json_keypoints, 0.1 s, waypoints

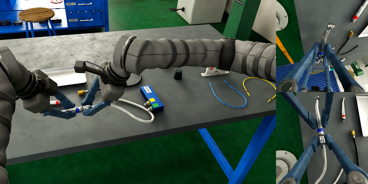R 622 -51 98, 50 19 -84, 75 -58 32, 16. L 654 -5 101, -4 -54 -84, 75 -58 33, 13. Camera 206 290 588, 44 -64 -63, -80 -60 4
{"right": {"points": [561.2, -74.0, 199.4, 607.9, -40.8, 92.4, 635.1, -62.0, 103.9]}, "left": {"points": [659.2, 59.7, 201.7, 666.9, -14.7, 106.4, 642.0, 4.5, 95.2]}}

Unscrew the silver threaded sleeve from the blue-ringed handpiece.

{"right": {"points": [512.1, -38.4, 151.5, 615.7, -46.3, 90.5, 623.8, -52.0, 108.5]}, "left": {"points": [658.5, 61.0, 201.8, 662.4, -10.5, 105.0, 647.5, 0.8, 98.0]}}
